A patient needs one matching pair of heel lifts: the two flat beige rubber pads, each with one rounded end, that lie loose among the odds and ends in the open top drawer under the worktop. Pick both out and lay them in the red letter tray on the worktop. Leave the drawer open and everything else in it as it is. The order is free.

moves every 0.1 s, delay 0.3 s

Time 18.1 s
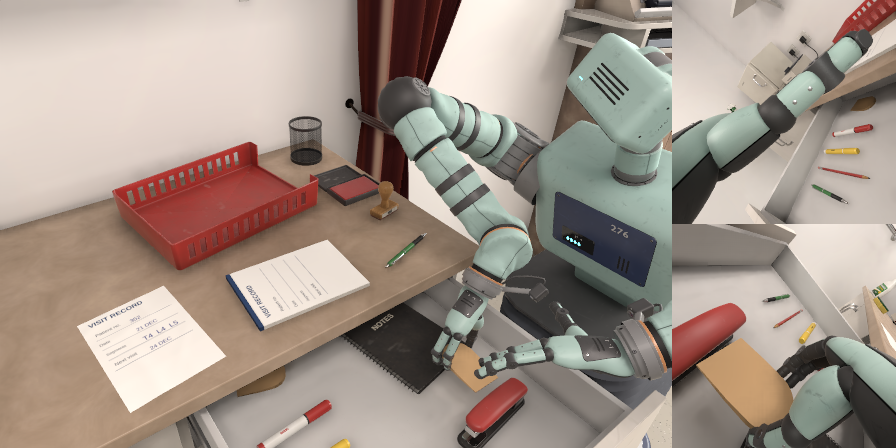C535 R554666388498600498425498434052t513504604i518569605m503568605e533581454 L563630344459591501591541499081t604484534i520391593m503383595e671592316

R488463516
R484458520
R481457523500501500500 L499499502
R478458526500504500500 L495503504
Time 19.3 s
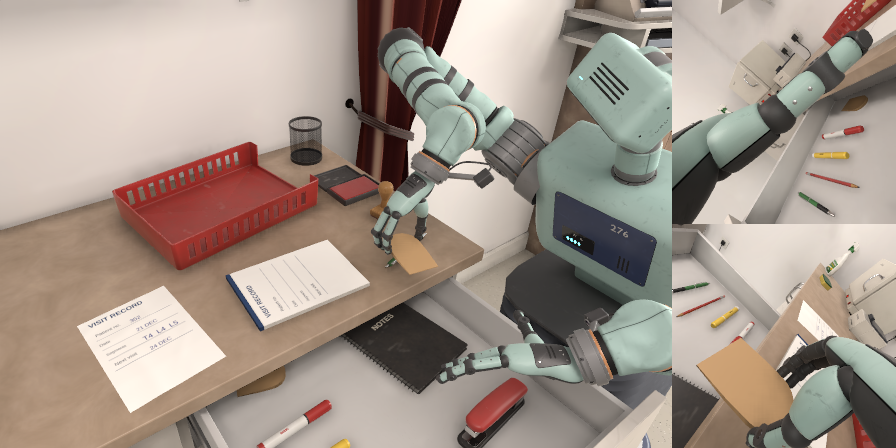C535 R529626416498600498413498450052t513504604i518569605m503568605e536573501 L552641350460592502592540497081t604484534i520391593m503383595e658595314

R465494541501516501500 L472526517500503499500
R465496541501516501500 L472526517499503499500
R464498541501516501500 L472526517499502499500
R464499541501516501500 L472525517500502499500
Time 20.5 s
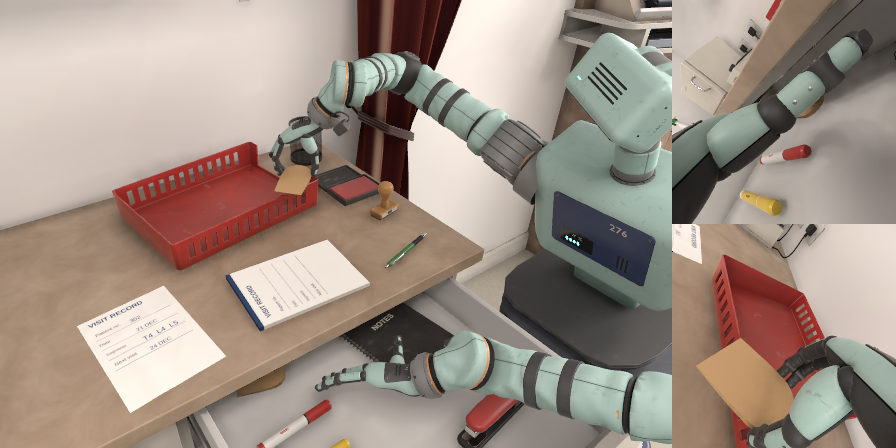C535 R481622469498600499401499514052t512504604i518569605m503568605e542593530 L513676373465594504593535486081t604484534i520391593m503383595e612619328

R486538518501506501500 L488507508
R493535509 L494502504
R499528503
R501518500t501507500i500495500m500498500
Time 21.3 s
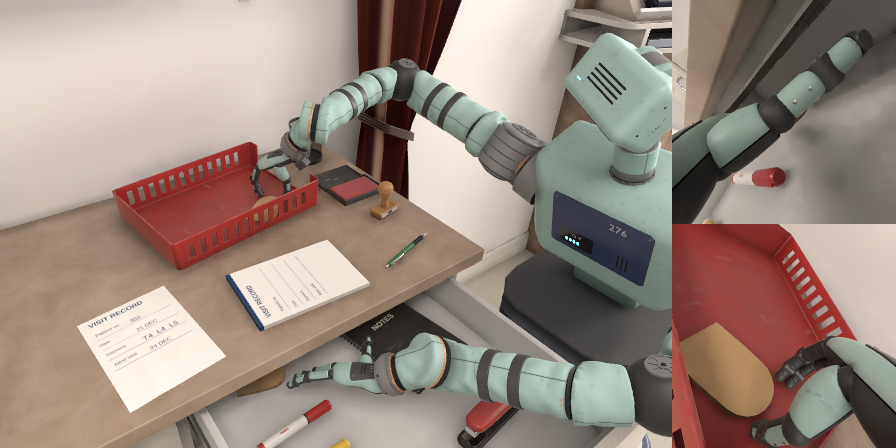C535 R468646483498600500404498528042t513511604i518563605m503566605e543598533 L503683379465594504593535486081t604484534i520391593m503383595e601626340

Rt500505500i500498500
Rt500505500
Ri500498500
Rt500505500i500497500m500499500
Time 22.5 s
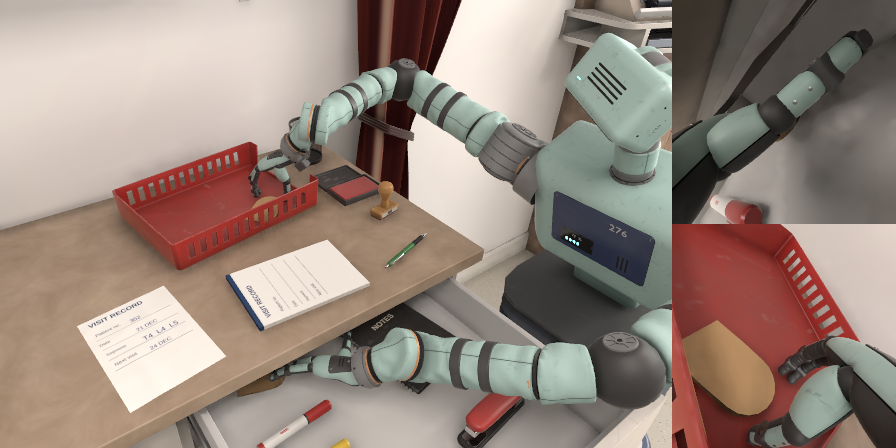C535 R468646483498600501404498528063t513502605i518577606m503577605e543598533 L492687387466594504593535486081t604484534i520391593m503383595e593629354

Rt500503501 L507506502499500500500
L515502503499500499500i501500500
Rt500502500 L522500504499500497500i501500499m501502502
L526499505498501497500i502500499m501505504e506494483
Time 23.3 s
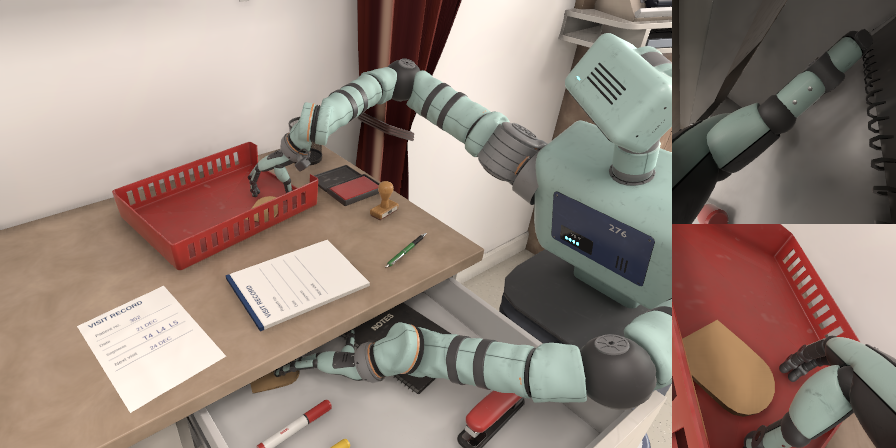C535 R468646483498600501404498528065t513500604i518578606m503578605e543598533 L498691391467594502593533485081t604484534i520387590m503381594e594631352

L527499506498500496500
L527499505498500496500i501499499m501509505
L527499505498500496500m501509504
L527499506498500496500m501508504
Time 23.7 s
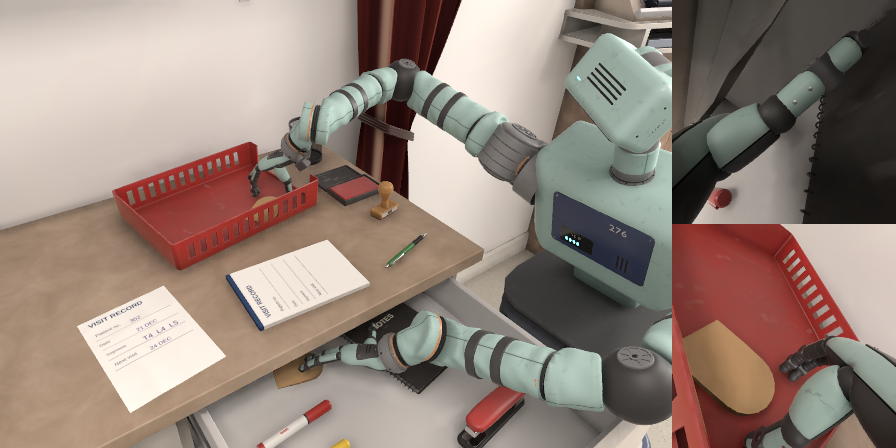C535 R468646483498600500404498528065t513500604i518578606m503578605e543598533 L508689394471596499595529485081t604484534i522388590m504383596e597630346

L525500506499500496500i501499499e503493495
L522499505499501496500m501506504
L515496503i502499499m502506505
L507493501499500498500m502505505
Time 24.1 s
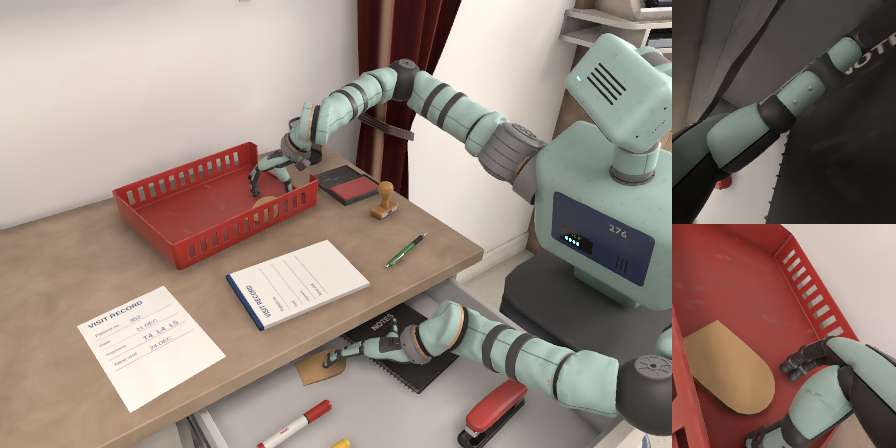C535 R468646483498600501404498528065t513500604i518578606m503578605e543598533 L519689396474597497596525484081t604484534i522388590m503384595e600629341

L503490500i501499499m502503504
L502490500m501500501
L502492500m499497498
Lm499496497
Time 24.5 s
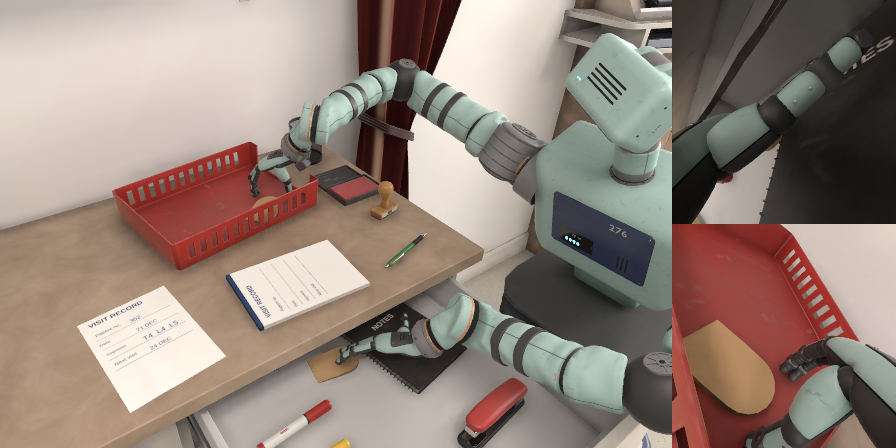C535 R468646483498600501404498528065t513500604i518578606m503578605e543598533 L523687397477597496596522484081t604484534i524388591m505386599e601626340

Lm499497497
hold
hold
hold
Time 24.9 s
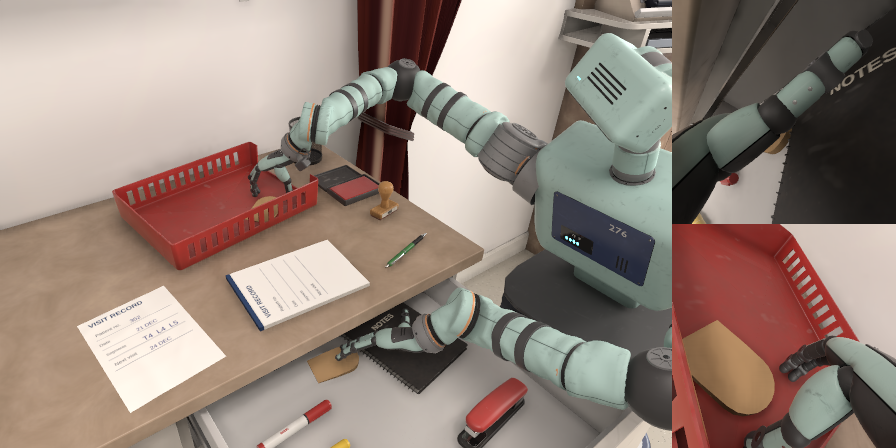C535 R468646483498600500404498528065t513500604i518578606m503578605e543598533 L523685397477597495596522484081t604484534i524388591m504384597e601624340

R502498499
R502497498
hold
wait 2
R502493500t500496500i500505500m500504500 L495500502500503501500
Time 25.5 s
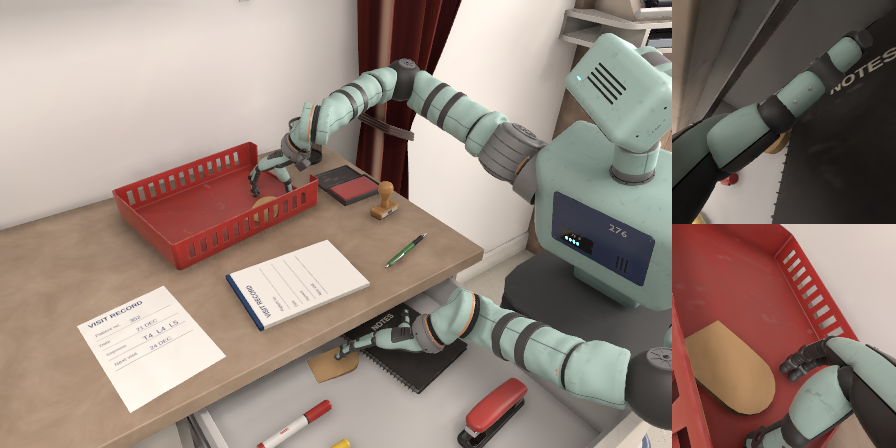C535 R468646483498600501404498528065t513500604i518578606m503578605e543598533 L523685397477597495596522484081t604484534i524388591m504383596e601623340

R502487500 L489501504500506501500
R502483499 L485502506499510502500
R502480498 L484502506499512504500
R503476496t500499500 L487504505499511504500
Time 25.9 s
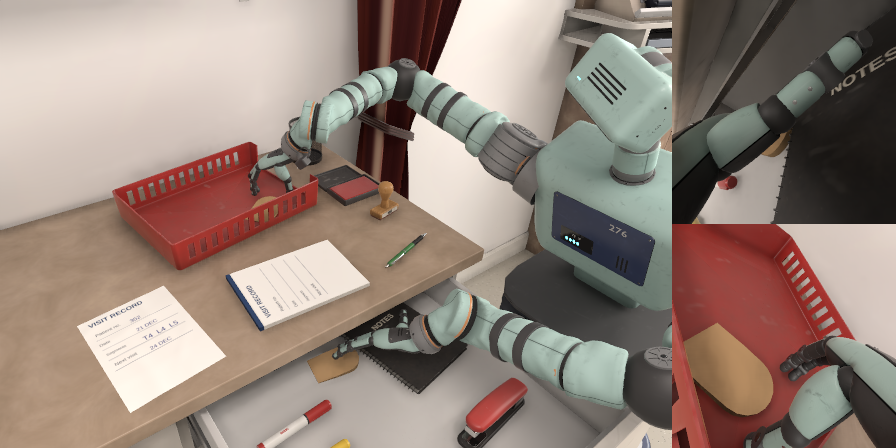C535 R468644483498600500404498528070t513498604i518581606m503580605e543597533 L521685398477597496596522481081t604484534i524388591m504383596e600624340

R505473494 L492507503499509503500
R507473490 L497508501500507502500
R509474485500499500500 L500508499500505501500
R511476481 L501504491
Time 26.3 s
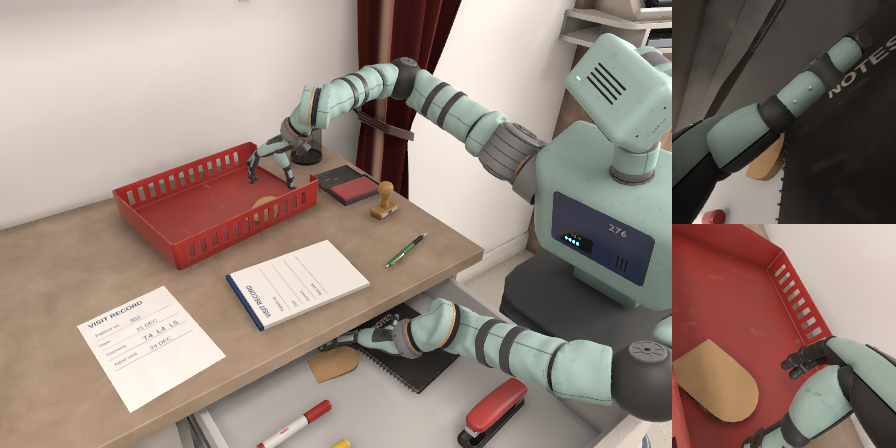C535 R469635482498600500404498528074t512496604i518583606m503582605e543597532 L515687400472596498590526465081t604484534i524388591m504383596e598625344

R513478479500499500500 L502500484499500500500
R514483476 L505498480498499498500m499502501
R515489473500498500500 L510496480497499496500i501500499m498503501
R516492472 L515495482496497496500m498504502e505483493
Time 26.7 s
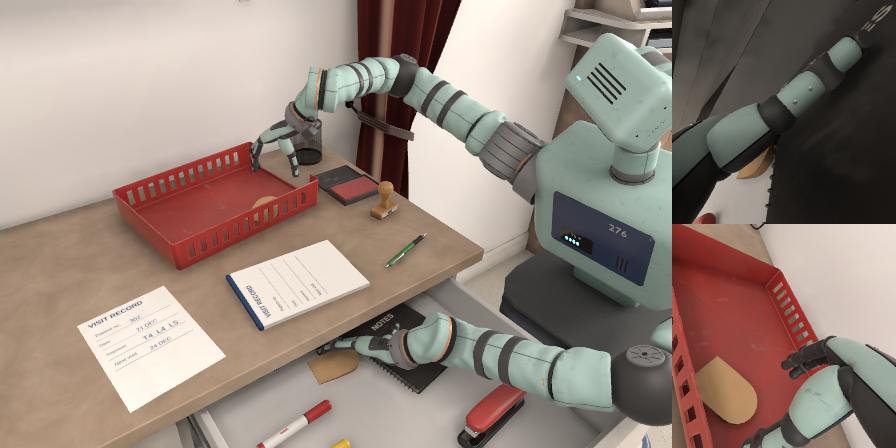C535 R473625475498600500404498527074t512496604i518583606m503582605e541594529 L514690398471596500588527460081t604484534i524388590m504382595e599627343

R517493472500498500500 L518496485496495496500i501500499m498504503e506486492
R517494472e493488483 L519496487496493496500i501499499m500504503e505490493
R516496471500498500500 L518496489497491496500m501502502
R516497471500498500500 L517496490497488496500i502499499m503501502
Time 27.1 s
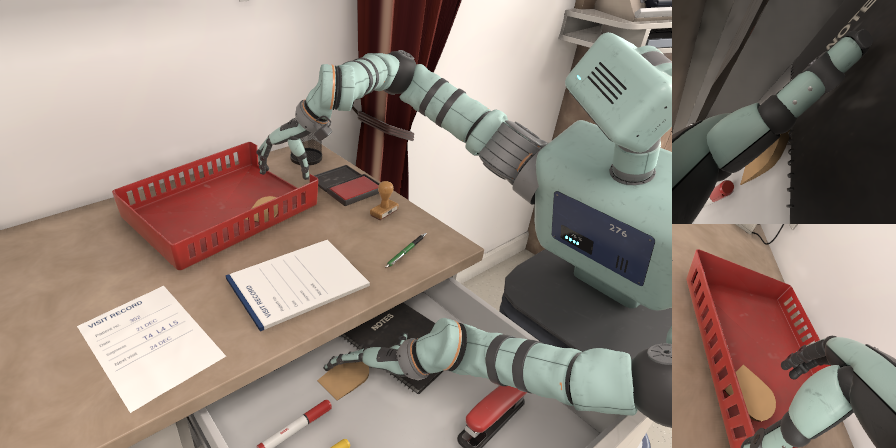C535 R479621464498600500403498525074t512496604i518583606m503582605e538590524 L518689389475597494590521462081t604484534i525389591m502384595e601621339

R517498471500498500500 L515497491497487495500m504500501
R517498471500498500500 L513496493497486495500
R516498472500498500500 L512496493497486496500
R516498472500498500500 L511497492498486496500i501500500m498503502
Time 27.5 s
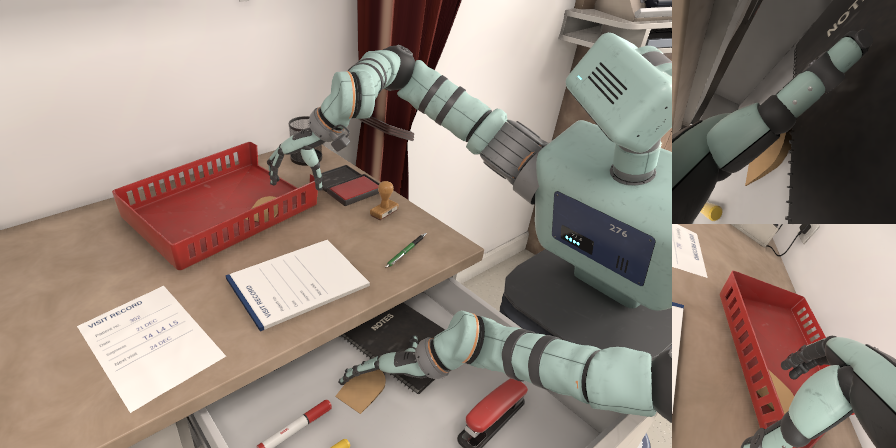C535 R486620451497600501403497522074t512496604i518583606m503582605e536586517 L526688385482597487596514475081t604484534i526388591m504382596e604618336

R517498471499498500500 L509497492498485496500m495504501
R517498471499498500500 L509497493498485495500i501500499m493503500e494491508
R516498472500498500500 L509497493499485495500m493504500e494491509
R516498471500497500500 L508497493499486496500i501500500m496502501
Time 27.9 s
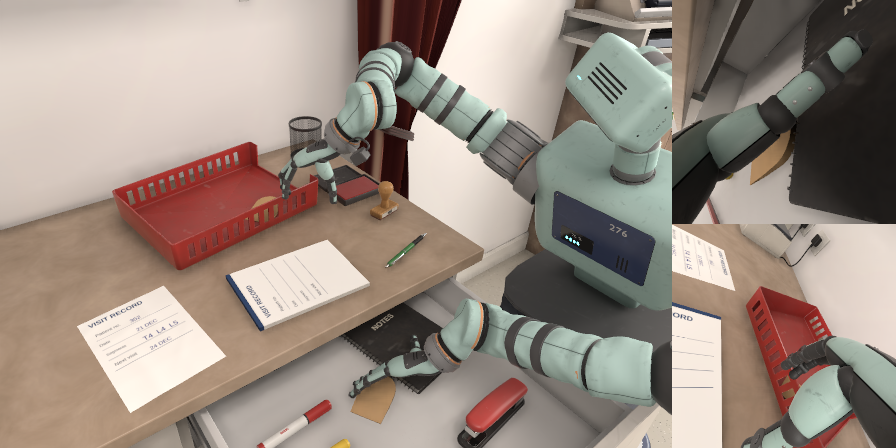C535 R493620437497600501402497519074t512496604i518583606m503582605e533581506 L531687381492598480600508498081t604484534i528388590m504383596e603615337

R517499471 L506498494499487497500m501500501
R517500471500498500500 L503498493499488498500i501500499m504498500
R516501471500498500500 L500497492500489499500m508498501
R516502472499498500500 L500491495500493500500i501500499m510500501
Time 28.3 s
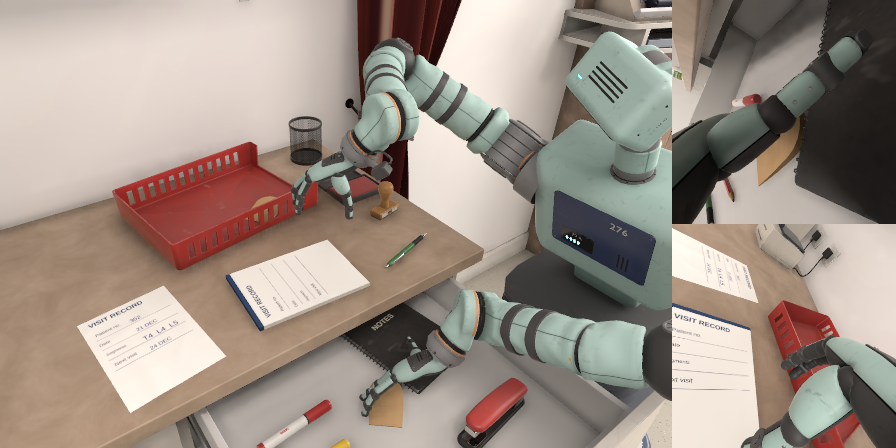C535 R499620426497600501401497516074t512496604i518583606m503582605e532577498 L534686378501598478599503517081t604484534i529388590m498385596e602612339

R516502472499498500500 L501482499m509500501
R517504472500497500500 L504470499m500500499
R517506473 L508461495i501498498m495500499
R516508474500498501500 L516459488m494500499
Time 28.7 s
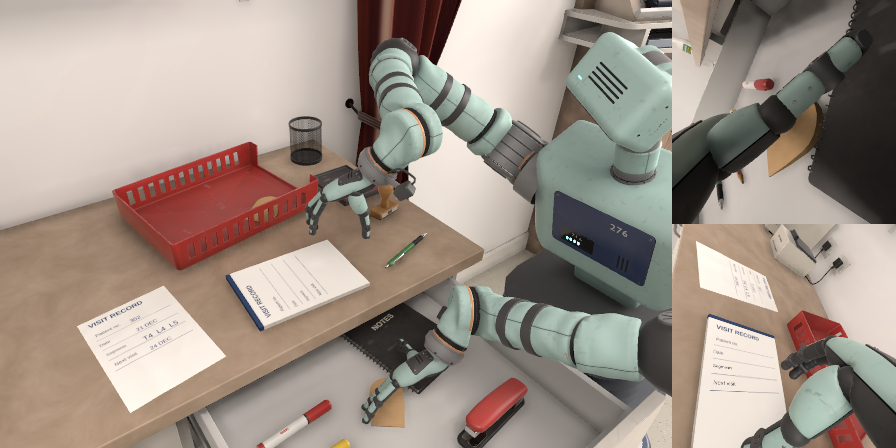C535 R506622413497600500401497514074t512496604i518583606m503582605e532574487 L534684376505598479596502530081t604484534i530390591m508383596e600610341

R516510474 L523460481
R515512474499498500500 L529465475
R514515475 L533470472
R513517477500498500500 L535474470e541483476
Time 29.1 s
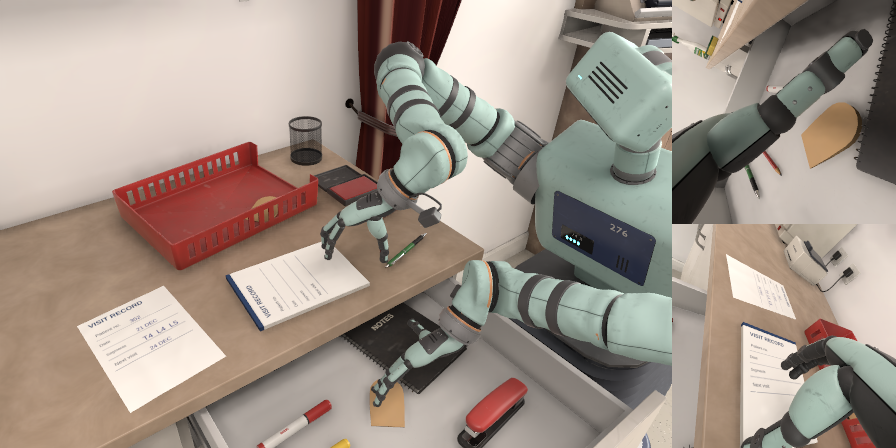C535 R512625402497600501401497510074t512496604i518583606m503582605e533573475 L539668372504598478596502529081t604484534i530390591m505383595e606600338

R513518479 L536476469
R512520481499499500500 L536477470
R511522482499499500500 L536478470
R510524484 L536477469
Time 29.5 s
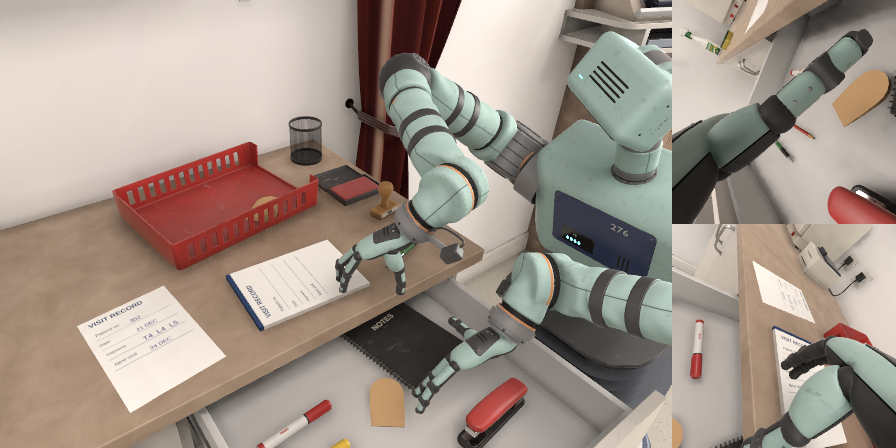C535 R519634390497600501400497508074t512496604i518583606m503582605e535575461 L555654358504598479596503529081t604484534i530389591m504383595e628589325

R508526486 L536478469
R507527489500499500500 L533479472
R507526490 L529481475
R506525492 L523485481
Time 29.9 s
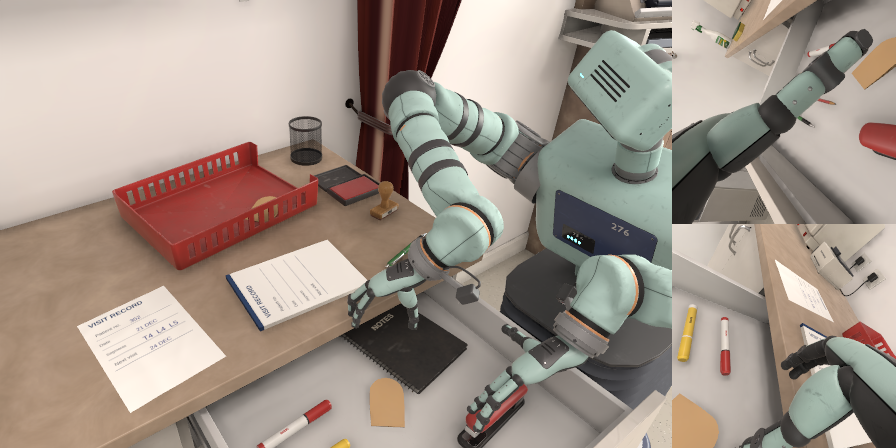C535 R523644383497600500400497507074t512496604i518583606m503582605e535578453 L569646346504598479596503529081t604484534i530389591m504383595e645587319

R504524494 L516489487
R503521496 L508494494
R502517498
R501514499
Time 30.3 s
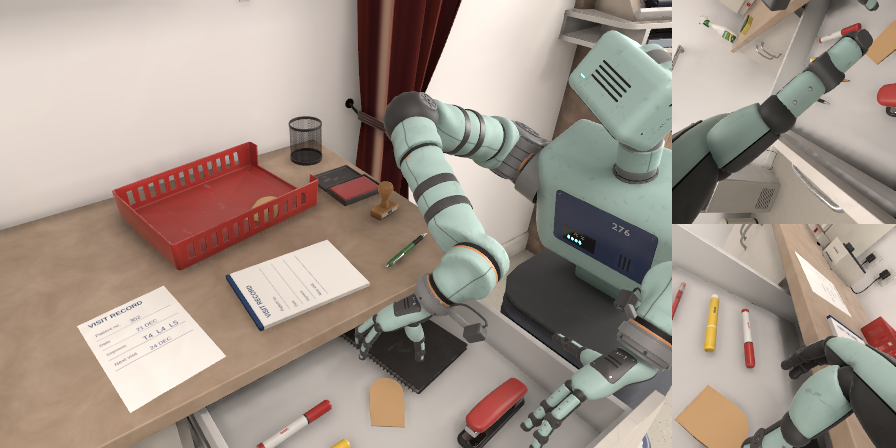C535 R525657378497600501400497506074t512496604i518583606m503582605e535586444 L581639336504598479596502529081t604484534i530389591m504383595e667588317

R502511499 L500498502
R502505500
hold
R500499502
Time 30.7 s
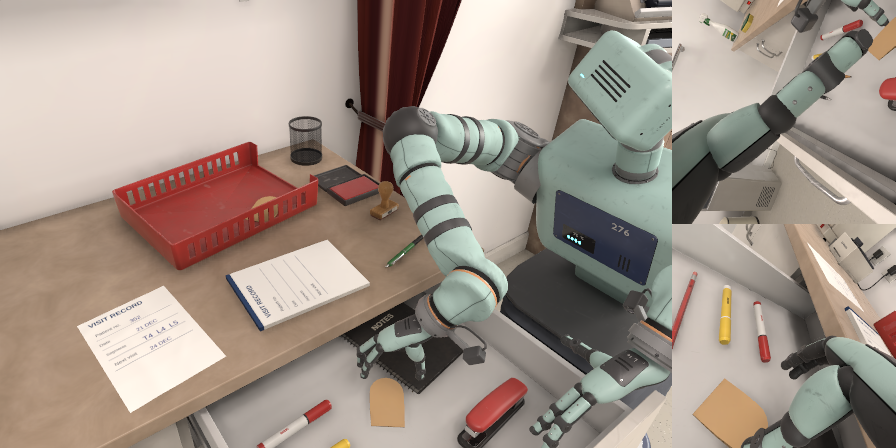C535 R526664376497600501400497506074t512496604i518583606m503582605e535590442 L581639335505598479596502529081t604484534i530389591m504383595e668589317

hold
hold
hold
R500498502
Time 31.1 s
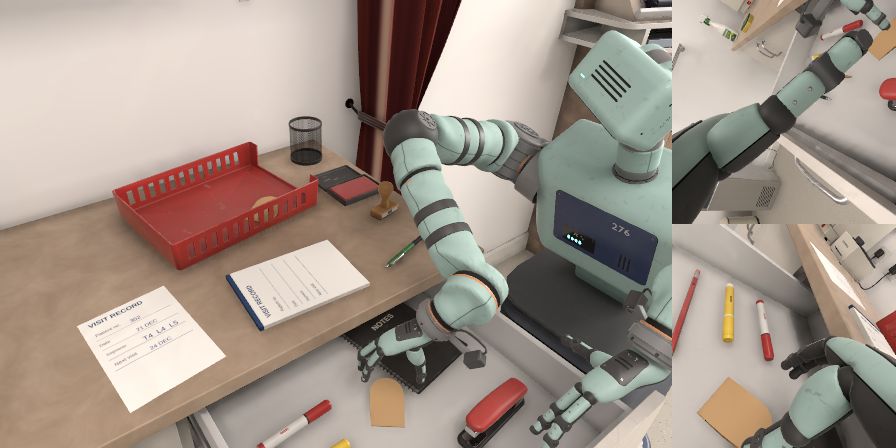C535 R526665376497600501400497506074t512496604i518583606m503582605e535591441 L581639335505598478596502529081t604484534i530389591m504383595e668588317

R499498503 L500498502
hold
hold
hold
R498502509
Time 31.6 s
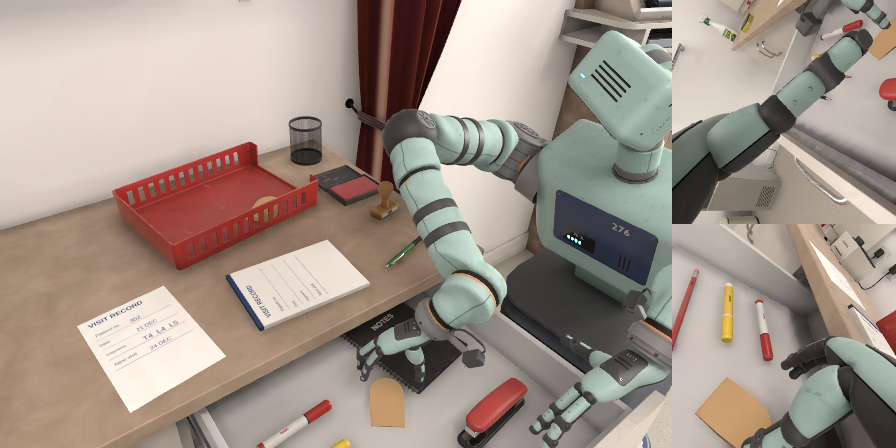C535 R526665377497600501400497506074t512496604i518583606m503582605e535591442 L581639335505598479596502529081t604484534i530389591m504383595e668588317

R497508517499501500500
R496521517499502500500
R497532512500502500500
R499531506
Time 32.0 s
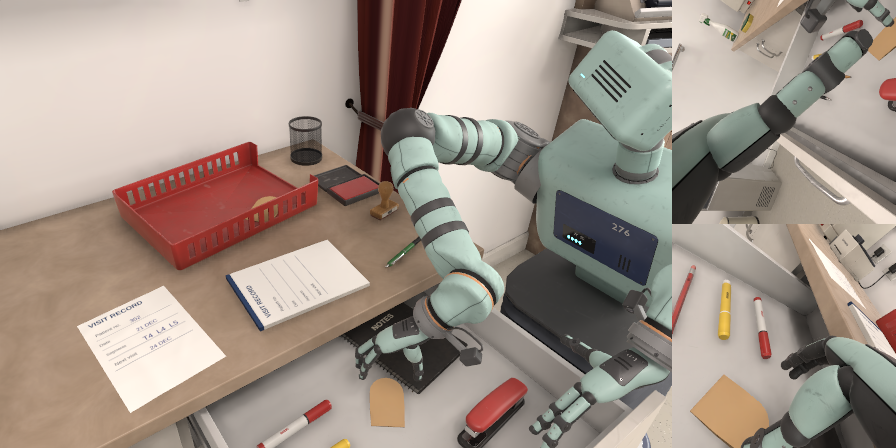C535 R525666379497600500400497507074t512496604i518583606m503582605e534591443 L581639335505598479596502529081t604484534i530389591m504383595e668588317

R500525502500501500500
R501517501
R501509502
R501503502
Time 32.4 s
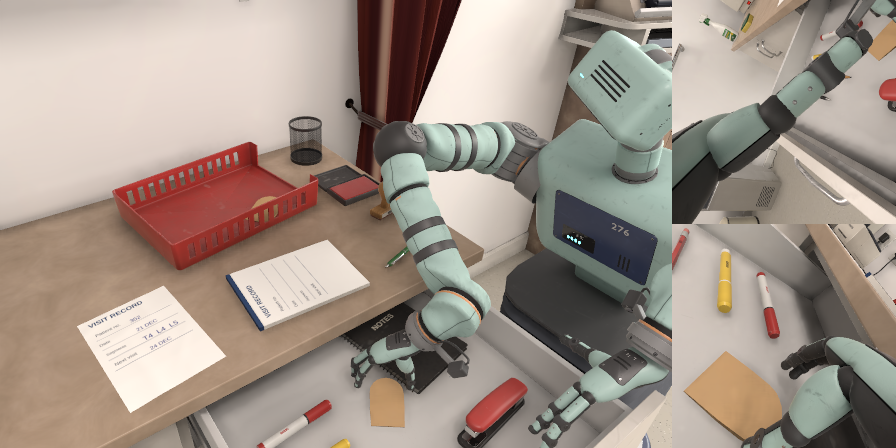C535 R524679383497600500400497509074t512496604i518583606m503582605e532597443 L581639335505598479596502529081t604484534i530389591m504383595e668588317

hold
hold
hold
Rt499504500i500498500m500498500
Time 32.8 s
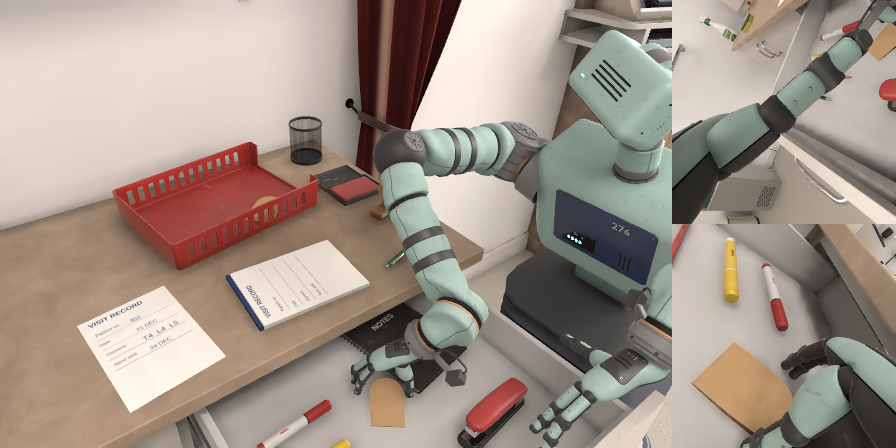C535 R524682383497600500400497509074t513496604i518583606m503582605e531600442 L581638335504598478596502529081t604484534i530389591m504383595e668588317

Rt500509500i500492500m500492500
Rt500513500i500489500m500488500
Rt500515501i500489500m500488500
Rt500514501i500489500m500488500
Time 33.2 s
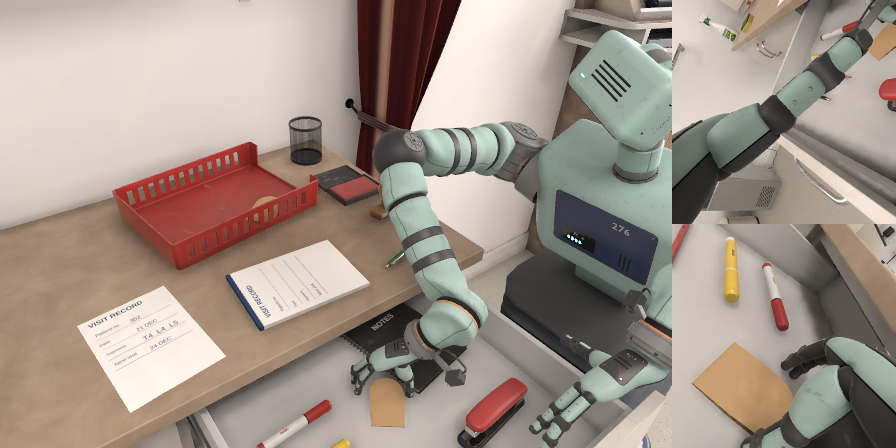C535 R524682383498600500400498509073t513496604i518581606m503582605e531600442 L581639335505598479596502529081t604484534i530389591m504383595e668588317

Rt500514501i500489500m500489500
Rt500501500i500501500m500495500
Rt500505500i500500499m500501499
Rt500508500i499499499
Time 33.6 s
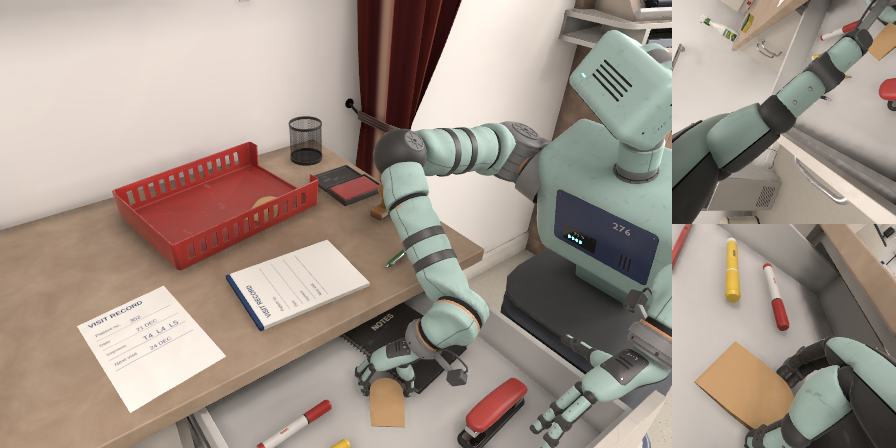C535 R524682383498600500400498509053t513502604i518568606m503566606e531600442 L581639335505598478596502529081t604484534i530389591m504383595e668588317

hold
Ri500497500m500499500
Rt500508500m500498500
hold
Rt500509501
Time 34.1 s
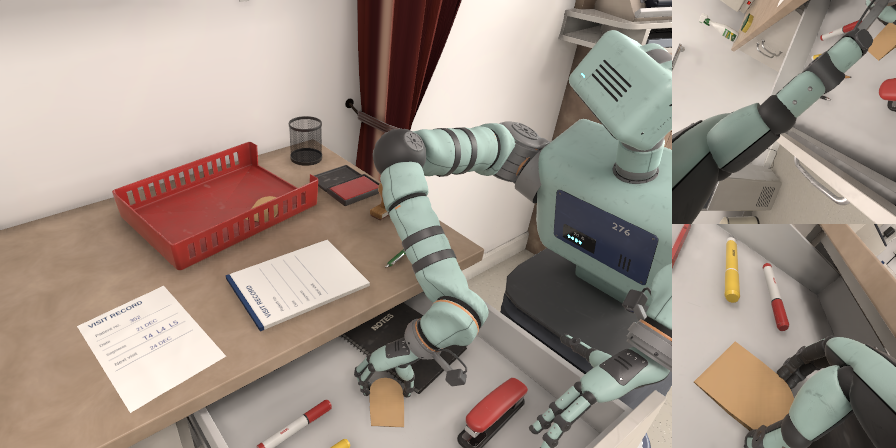C535 R524682383498600500400498509054t513502604i518569605m503568605e531600442 L581639335504598478596502529081t604484534i530389591m504383595e668588317

hold
hold
R499499501
R499494501
R500488502
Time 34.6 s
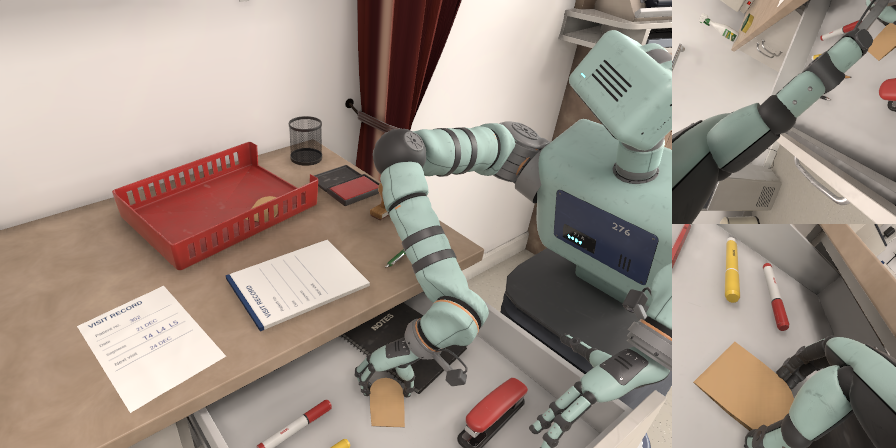C535 R524682383498600500400498509053t513502604i518568605m503567605e531600443 L581639335504598478596502529081t604484534i530389591m504383595e668588317

R501481502
R501473501t500507500i500496500m500497500
R501467501
R500471501
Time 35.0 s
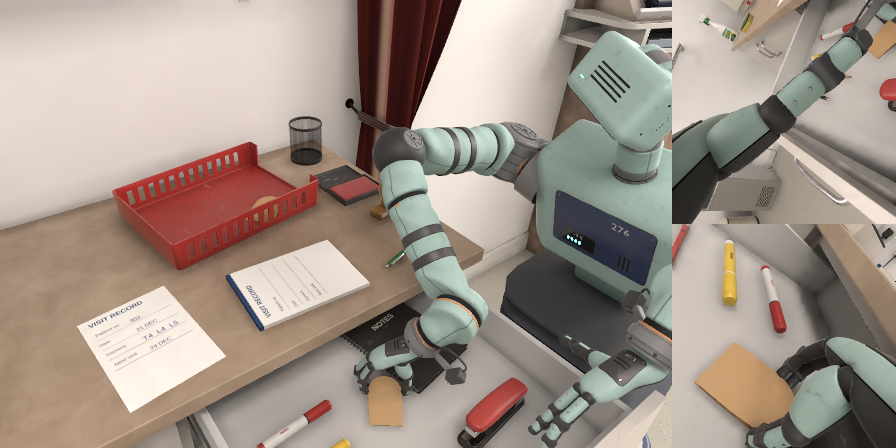C535 R524680383498600500400498509052t513503605i518569605m503567605e531599443 L581639335505598479596502529081t604484534i530389591m504383595e668588317

R500478501
R500487501
hold
hold
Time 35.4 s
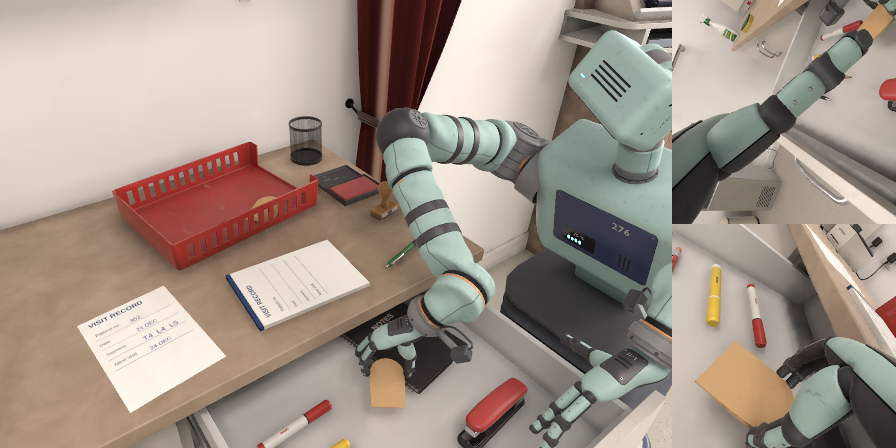C535 R524668383497600500400497509052t513504605i518569605m503567605e532591446 L581638335504598478596502529081t604484534i530389591m504383595e668588317

hold
R501489501
R502478500
R501466501
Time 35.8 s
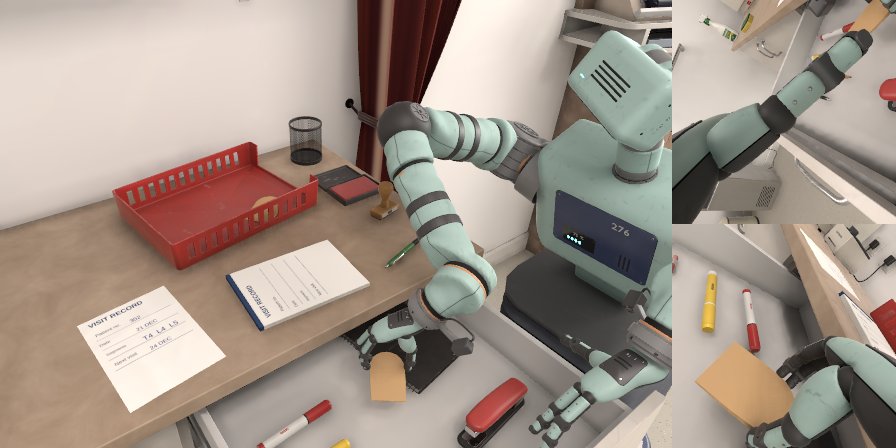C535 R524665383497600500400497509052t513504605i518569605m503567605e533589446 L581639335505598479596502529081t604484534i530389591m504383595e668588317

R500456502
R496449506
R490447511500501500500
R482450517500503500500e501485522
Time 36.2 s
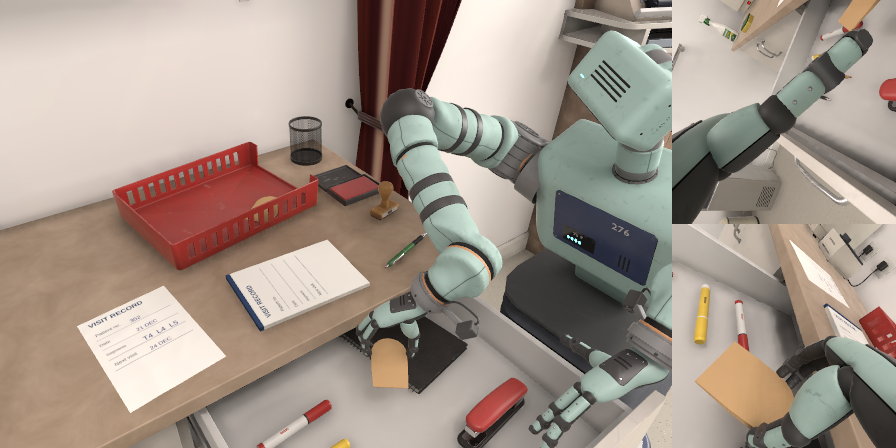C535 R524652383497600500400497509052t513504605i518569605m503567605e535582450 L581639335505598478596502529081t604484534i530389591m504383595e668588317

R476456523500505500500e498491523
R470464528500506500500
R466470532500507500500
R464478536501508500500
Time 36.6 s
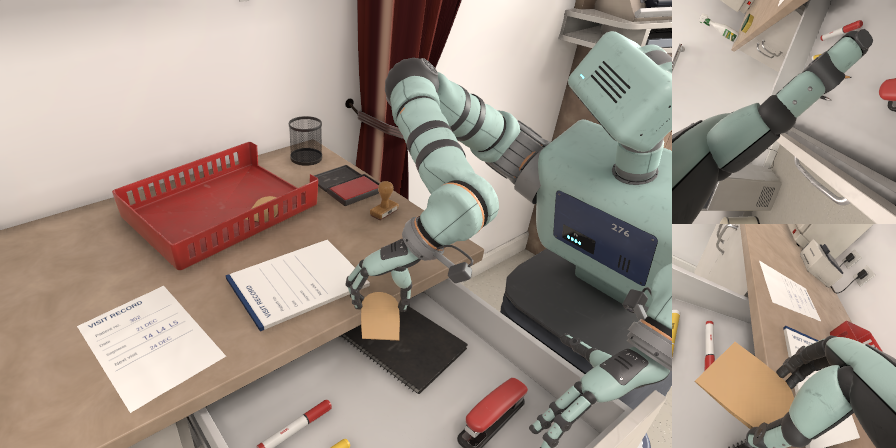C535 R518633388497600500401497512052t513504605i518569605m503567605e536575457 L581639335504598479596502529081t604484534i530389591m504383595e668589317

R462485537501508501500
R460491537500508501500
R460495538500508500500
R460497538500509500500
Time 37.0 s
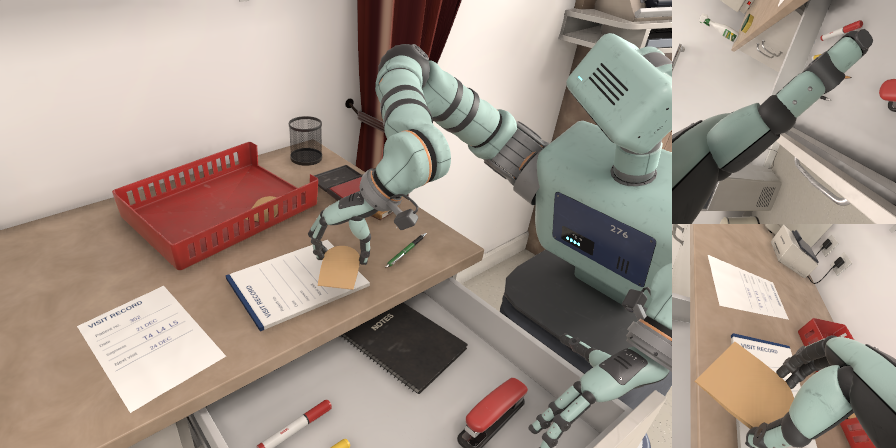C535 R503622402498600501403498523052t513504605i518569605m503567605e534572470 L581638335504598478596502529081t604484534i530389591m504383595e668589317

R460499538500509501500
R460499538501509501500
R461499538501509501500
R461499537500508501500
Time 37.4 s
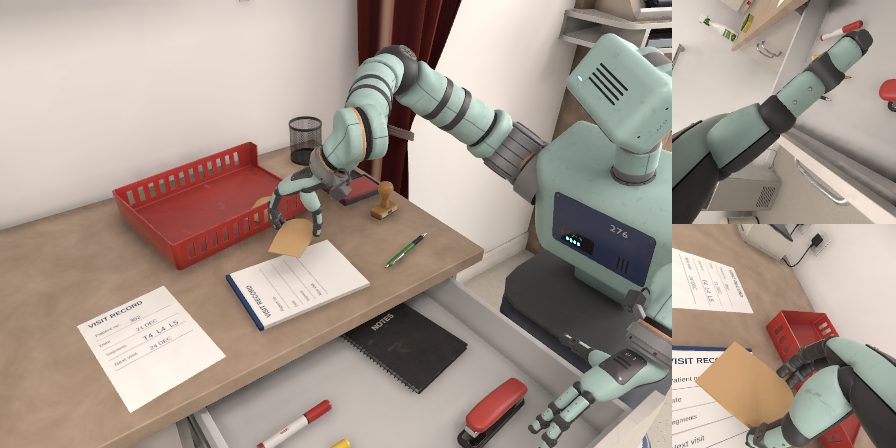C535 R485620418498600501406498535052t513504605i518569605m503567605e531576481 L581639335505598478596502529081t604484534i530389591m504383595e668589317

R460500537500508501500
R461503537500508501500
R462507537500507501500
R463514535500506501500
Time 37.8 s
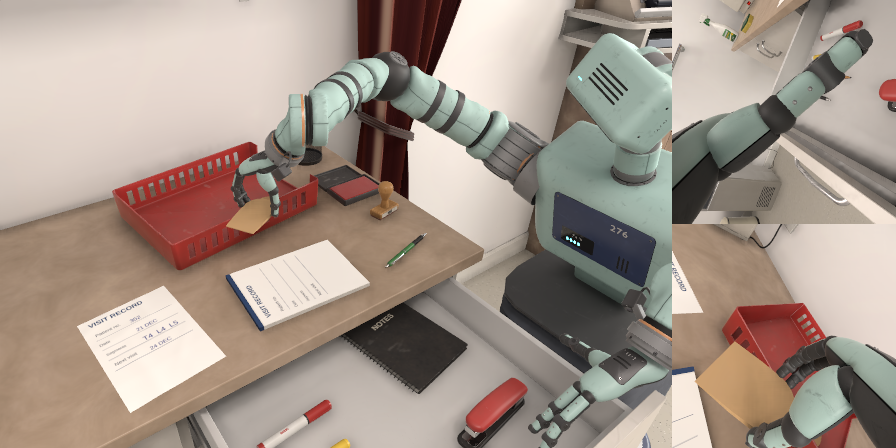C535 R466620434498600501412498547052t513504605i518569605m503567605e528580487 L581639335505598478596502529081t604484534i530389591m504383595e668589317

R466522532500506501500
R473532525500505501500
R482539517501503501500
R492536508
